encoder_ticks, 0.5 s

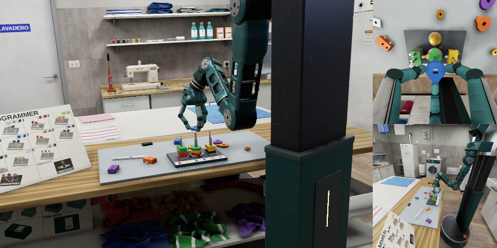R joints 17 7 124 33 -104 139, 422 -41 153, 1 -1 -100, -77 -64 0, 44, tips 0 -29 152, 28 16 152, -26 15 152. Torso joints 776. Base. Camera -599 735 473, 79 -57 -23, -59 -80 -5
2236,2133,3459,2426,869,3635,44,0,-29,152,28,16,152,-26,15,152,776,0,0,2048

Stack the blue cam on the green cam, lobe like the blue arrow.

2238,2124,3443,2425,890,3628,29,0,-19,148,15,4,146,-15,6,147,776,0,0,2048
